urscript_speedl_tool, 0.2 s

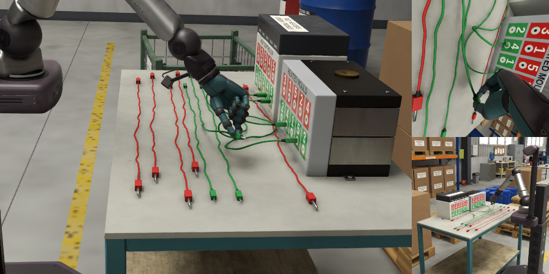R 91 487 1325, 30 67 -68, 66 37 65, 1, tips 15 35 124, 16 57 125, 7 45 63, -10 43 56, -22 42 51. Base. Camera 574, 2 36 93, 100 -5 0

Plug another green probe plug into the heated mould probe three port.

speedl(in_tool([-0.040, 0.027, 0.014, -0.37, -0.12, -0.54]), a=5)
rq_move(255)
set_thumb([0.001, 0.025, -0.005])
set_index([0.005, -0.022, -0.007])
set_middle([0.000, 0.000, 0.000])
set_ring([0.000, 0.000, 0.000])
set_little([0.000, 0.000, 0.000])
set_base([0.000, 0.000, 0.00])
